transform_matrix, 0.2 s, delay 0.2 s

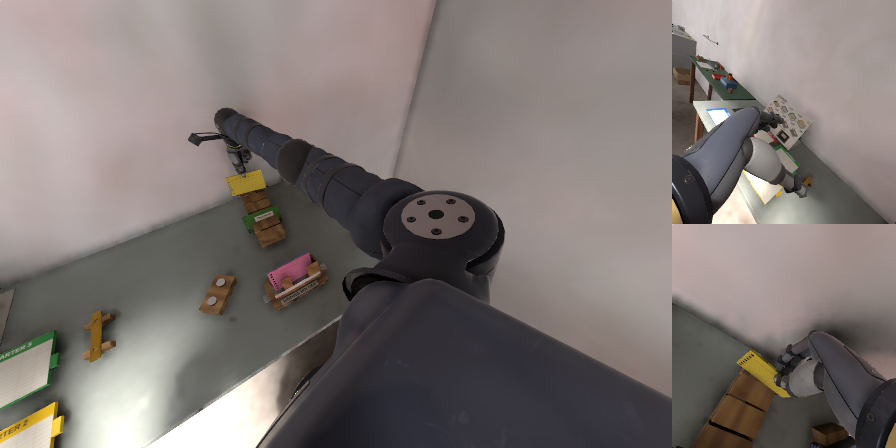R 731 -427 966, -18 10 -98, 87 -45 -20, 0, tips 15 37 124, 23 53 125, 6 51 125, -10 40 64, -22 39 58. L 360 399 1288, 66 -62 -43, -73 -66 -17, 96, tips 15 12 123, 21 -106 124, 4 -106 125, -13 -107 122, -28 -104 102. Base. Head -57 52. Camera 91 -63 1490, 34 -52 -78, -84 -54 0
right matrix: 0.462 0.868 -0.180 0.731 0.887 -0.452 0.095 -0.427 0.001 -0.203 -0.979 0.966; gripper: 0.000; thumb: 0.015 0.037 0.124; index: 0.023 0.053 0.125; middle: 0.006 0.051 0.125; ring: -0.010 0.040 0.064; little: -0.022 0.039 0.058
left matrix: 0.174 -0.733 0.657 0.360 -0.427 -0.658 -0.621 0.399 0.887 -0.172 -0.428 1.288; gripper: 0.096; thumb: 0.015 0.012 0.123; index: 0.021 -0.106 0.124; middle: 0.004 -0.106 0.125; ring: -0.013 -0.107 0.122; little: -0.028 -0.104 0.102
base: 0.000 0.000 0.000
head: -0.998 0.902

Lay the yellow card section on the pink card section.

right matrix: 0.462 0.868 -0.181 0.712 0.887 -0.452 0.095 -0.418 0.001 -0.204 -0.979 1.018; thumb: 0.016 0.049 0.121; index: 0.022 0.049 0.123; middle: 0.006 0.045 0.122; ring: -0.010 0.040 0.060; little: -0.020 0.040 0.055
left matrix: 0.174 -0.733 0.657 0.360 -0.427 -0.658 -0.621 0.400 0.887 -0.172 -0.427 1.288
head: -0.996 0.901
